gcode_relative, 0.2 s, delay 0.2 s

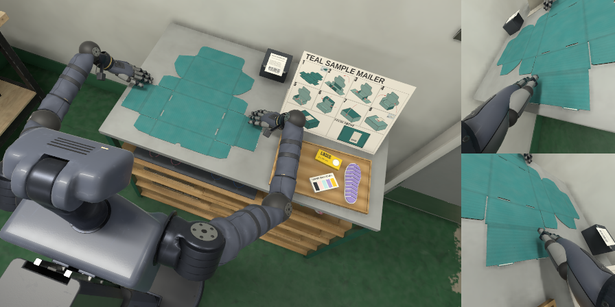R 641 -295 821, -6 -7 -100, 62 78 -9, 28, tips 56 104 74, 27 141 100, 4 154 102, -18 145 97, -39 121 88. L 645 325 821, -5 7 -100, -61 79 9, 30, tips 56 -104 74, 27 -144 97, 4 -153 102, -18 -145 97, -39 -118 91. Base. Camera -39 -268 1856, 46 7 -88, 32 -94 10

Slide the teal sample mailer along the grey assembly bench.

T1 G91 G1 X-15.0 Y0.3 Z-0.5 A0.1 B0.0 C0.5 S29.6
T1 M100 (index) 0.2 -0.5 0.3
T1 M100 (middle) 0.4 1.2 -1.1
T2 G91 G1 X-13.6 Y0.0 Z0.5 A0.0 B0.0 C0.0 S30.2
